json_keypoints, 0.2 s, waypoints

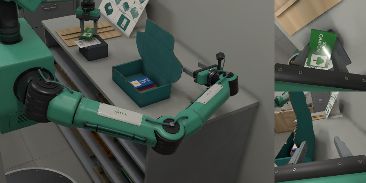R 730 -175 951, -2 98 -18, 100 2 1, 70. L 534 426 889, 0 0 -100, 72 -69 0, 57. Base. Camera -202 -1226 1777, 44 69 -57, 86 -51 5
{"right": {"points": [732.4, -292.9, 972.4, 685.3, -175.7, 950.9, 774.8, -173.8, 951.9]}, "left": {"points": [533.9, 426.1, 1008.6, 562.3, 400.0, 888.6, 506.6, 453.0, 888.6]}, "base": [0.0, 0.0, 0.000]}

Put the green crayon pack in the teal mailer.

{"right": {"points": [732.7, -293.3, 972.0, 685.7, -176.1, 950.6, 775.2, -174.1, 951.7]}, "left": {"points": [543.9, 362.1, 1014.4, 562.1, 333.2, 894.6, 526.9, 390.2, 894.2]}, "base": [0.0, 0.1, 0.000]}
